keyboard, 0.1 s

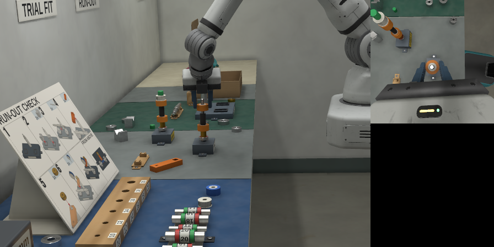R 34 362 1755, 0 86 50, 100 1 -1, 35. Camera 514, -1 23 97, 100 5 0

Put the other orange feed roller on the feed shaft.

> f2 x34
